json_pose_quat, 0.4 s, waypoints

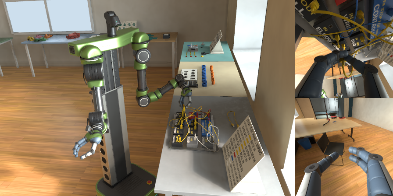R 460 -632 350, 16 -93 -34, -98 -19 8, 25, tips 0 -21 146, 12 20 147, -12 20 147. L 368 370 165, 26 -51 -82, 97 13 22, 0, tips 0 9 143, 12 2 141, -12 -15 147. Base. Camera 1460 -1144 1147, -63 64 -43, 73 68 -6
{"right": {"position": [0.460, -0.632, 0.350], "rotation": [0.388, 0.647, -0.502, 0.422], "gripper": 0.025, "thumb": [0.000, -0.021, 0.146], "index": [0.012, 0.020, 0.147], "middle": [-0.012, 0.020, 0.147]}, "left": {"position": [0.368, 0.370, 0.165], "rotation": [0.281, 0.652, 0.696, -0.104], "gripper": 0.000, "thumb": [0.000, 0.009, 0.143], "index": [0.012, 0.002, 0.141], "middle": [-0.012, -0.015, 0.147]}, "base": [0.000, 0.000, 0.000]}

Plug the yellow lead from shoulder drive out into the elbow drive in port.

{"right": {"position": [0.463, -0.632, 0.349], "rotation": [0.389, 0.648, -0.501, 0.421]}, "left": {"position": [0.371, 0.370, 0.164], "rotation": [0.280, 0.652, 0.697, -0.105], "thumb": [0.000, -0.009, 0.134], "index": [0.012, 0.006, 0.138], "middle": [-0.012, 0.015, 0.130]}, "base": [-0.011, -0.011, 0.057]}
